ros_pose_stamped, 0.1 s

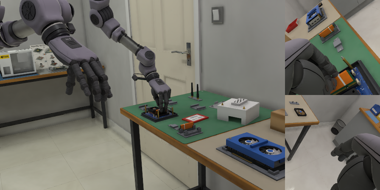R 401 -300 303, 0 0 -100, 100 0 0, 96, tips 15 -12 123, 26 105 124, 5 106 125, -16 106 122, -40 102 103. L 228 348 45, 7 -5 -100, -90 42 -8, 0, tips 13 -50 120, 22 -62 128, 5 -61 129, -12 -43 55, -28 -40 51. Base. Camera 893 -809 475, -53 81 -26, 84 53 -7
right_pose: {position: {x: 0.4008, y: -0.2998, z: 0.3033}, orientation: {x: 0.707, y: 0.707, z: 0.001, w: 0.000}}
right_gripper: {position: 0.0960}
right_thumb: {thumb_x: 0.0150, thumb_y: -0.0121, thumb_z: 0.1231}
right_index: {index_x: 0.0259, index_y: 0.1054, index_z: 0.1244}
right_middle: {middle_x: 0.0050, middle_y: 0.1063, middle_z: 0.1253}
right_ring: {ring_x: -0.0161, ring_y: 0.1062, ring_z: 0.1217}
right_little: {little_x: -0.0397, little_y: 0.1020, little_z: 0.1032}
left_pose: {position: {x: 0.2284, y: 0.3477, z: 0.0452}, orientation: {x: -0.536, y: 0.843, z: -0.038, w: 0.015}}
left_gripper: {position: 0.0000}
left_thumb: {thumb_x: 0.0132, thumb_y: -0.0502, thumb_z: 0.1196}
left_index: {index_x: 0.0217, index_y: -0.0623, index_z: 0.1280}
left_middle: {middle_x: 0.0050, middle_y: -0.0614, middle_z: 0.1287}
left_ring: {ring_x: -0.0118, ring_y: -0.0435, ring_z: 0.0552}
left_little: {little_x: -0.0277, little_y: -0.0399, little_z: 0.0505}
base: {forward: 0.0000, left: 0.0000, turn_left: 0.000}

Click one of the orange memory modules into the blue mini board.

right_pose: {position: {x: 0.4001, y: -0.2999, z: 0.3029}, orientation: {x: 0.707, y: 0.707, z: 0.000, w: 0.000}}
right_thumb: {thumb_x: 0.0150, thumb_y: -0.0120, thumb_z: 0.1231}
left_pose: {position: {x: 0.2243, y: 0.3485, z: 0.0442}, orientation: {x: -0.535, y: 0.844, z: -0.036, w: 0.013}}
left_thumb: {thumb_x: 0.0183, thumb_y: -0.0695, thumb_z: 0.1095}
left_index: {index_x: 0.0198, index_y: -0.0375, index_z: 0.1190}
left_middle: {middle_x: 0.0050, middle_y: -0.0395, middle_z: 0.1167}
left_ring: {ring_x: -0.0117, ring_y: -0.0435, ring_z: 0.0551}
left_little: {little_x: -0.0274, little_y: -0.0395, little_z: 0.0507}
base: {forward: 0.0002, left: 0.0001, turn_left: 0.000}
